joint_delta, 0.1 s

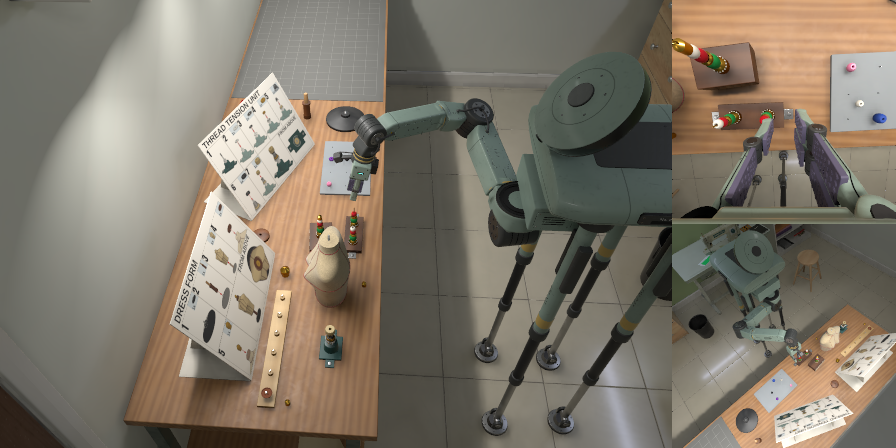R joints 80 104 -71 110 -77 94 37, 669 -166 131, 18 -2 -98, -4 -100 2, 27. Torso joints 568. Base. Camera 614 1053 1360, 6 -66 -75, -100 -7 -2

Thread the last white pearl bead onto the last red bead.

R519491487442483510424500 B500500500
